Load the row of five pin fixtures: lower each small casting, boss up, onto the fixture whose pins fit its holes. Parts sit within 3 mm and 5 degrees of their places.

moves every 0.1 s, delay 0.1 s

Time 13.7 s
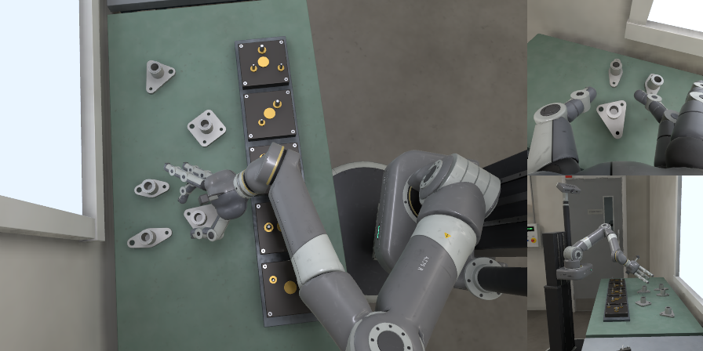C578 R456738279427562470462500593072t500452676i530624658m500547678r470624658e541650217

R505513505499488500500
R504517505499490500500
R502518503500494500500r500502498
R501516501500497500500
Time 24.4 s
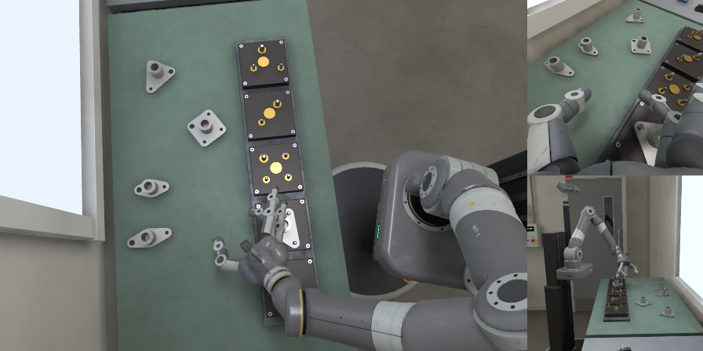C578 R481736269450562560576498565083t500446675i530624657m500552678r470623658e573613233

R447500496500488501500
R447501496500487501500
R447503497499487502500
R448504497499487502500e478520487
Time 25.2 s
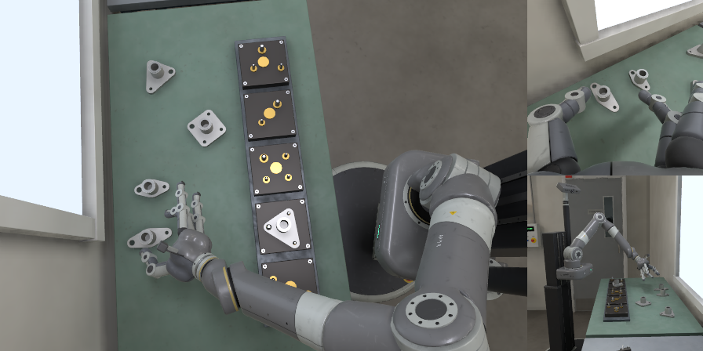C578 R434739267430559539548499588083t500446675i530624657m500552678r470623658e552628226

R481520497499495501500
R492519497
R498514498
R499509499500499500500
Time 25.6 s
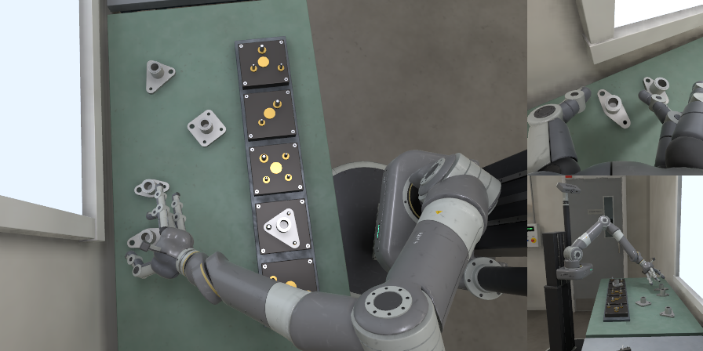C578 R425747266427559534541500591083t500446675i530624657m500552678r470623658e542634228

R500505500
hold
R501501500
hold
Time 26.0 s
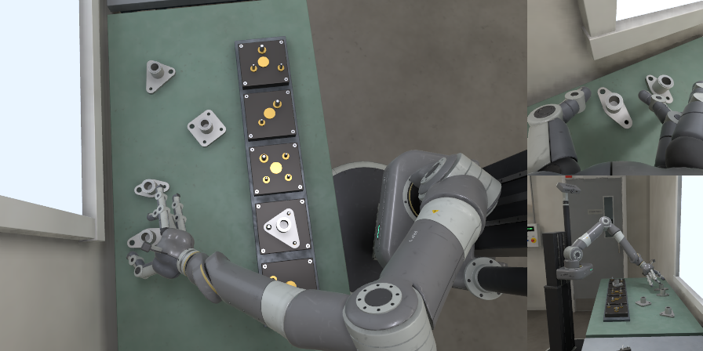C578 R425749266426559533541500591083t500446675i530624657m500552678r470623658e540635229

hold
hold
R500505500t500509500m500492500
R500512500t500512500m500488500
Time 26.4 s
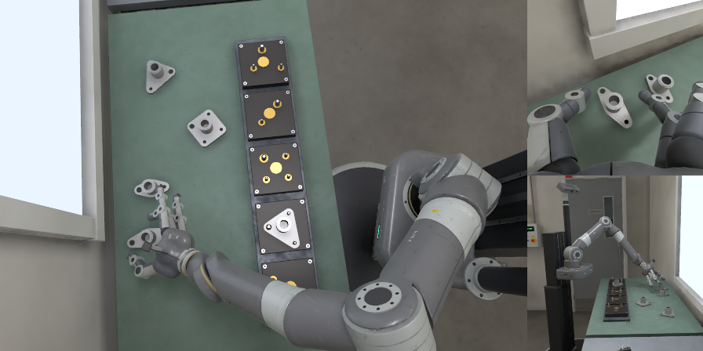C578 R425750266426559533541500591083t500446675i530624657m500552678r470623658e540635229

R500518500t500512500m500488500
R500520500t500512500m500488500
R500517500t500512500m500488500
R500512500t500512500m500488500
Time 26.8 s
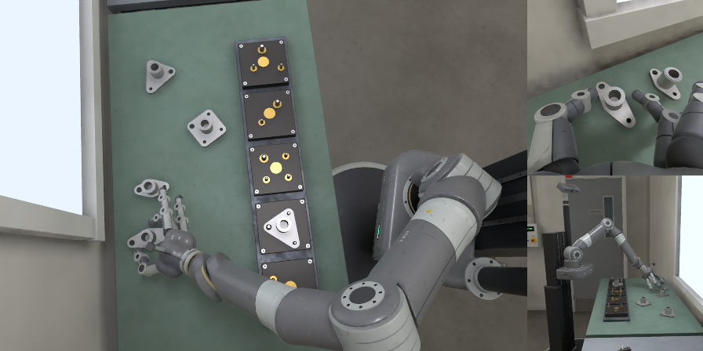C578 R425758266426559533541500591056t500459676i530624657m500538678r470623658e537639229

R500506500t500512500m500488500
R500502500t500512500m500489500
Rt500502500m500496499r500501499
Rt500507498i500496503m500487495r500499501
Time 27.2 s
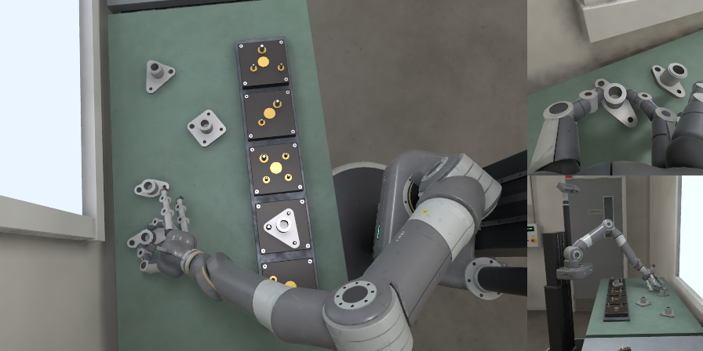C578 R425760266426559533541500591033t500471676i530624657m500527679r470623658e535641230

Rt500514494i500493506m500475489r500495504
Rt500520493i500493506m500469487r500492506
Rt500519493i500492506r500491507
Rt500520493i500492506m500469488r500492506
R500499500i500492506r500492505
